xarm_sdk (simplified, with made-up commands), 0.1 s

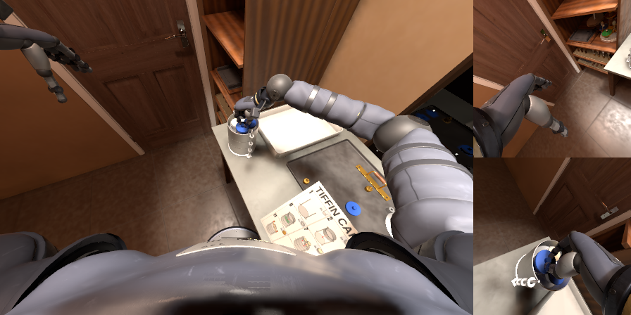R 562 -29 1000, 0 0 -100, 56 83 0, 2, tips 16 34 125, 16 59 125, 7 44 66, -10 42 59, -21 41 53. L 480 401 1242, 0 0 -100, -100 0 0, 96, tips 15 12 123, 21 -106 124, 4 -106 125, -13 -107 122, -28 -104 102. Base. Camera 117 0 1484, 51 0 -86, 0 -100 0
right.set_servo_cartesian([562.3, -28.8, 999.8, -180.0, -0.3, 146.1])
right.set_gripper_position(22)
right.move_thumb(16.0, 34.2, 124.5)
right.move_index(15.7, 58.8, 125.2)
right.move_middle(6.8, 44.5, 66.1)
right.move_ring(-9.9, 41.6, 59.3)
right.move_little(-21.4, 40.9, 53.4)
left.set_servo_cartesian([479.8, 400.9, 1242.4, 180.0, 0.0, -90.0])
left.set_gripper_position(850)
left.move_thumb(15.1, 12.0, 123.1)
left.move_index(21.1, -105.7, 124.2)
left.move_middle(4.0, -106.2, 125.3)
left.move_ring(-12.5, -106.9, 121.5)
left.move_little(-28.1, -104.4, 102.2)
base.move(0.0, 0.0, 0.0)

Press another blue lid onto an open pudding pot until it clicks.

right.set_servo_cartesian([563.5, -28.7, 984.5, -179.9, -0.3, 146.1])
right.set_gripper_position(1)
right.move_thumb(16.0, 40.1, 123.2)
right.move_index(15.8, 54.0, 123.6)
right.move_ring(-10.0, 41.7, 58.9)
right.move_little(-21.0, 40.9, 53.3)
left.set_servo_cartesian([479.7, 401.0, 1242.4, 180.0, 0.0, -90.0])
base.move(0.1, 0.0, 0.0)
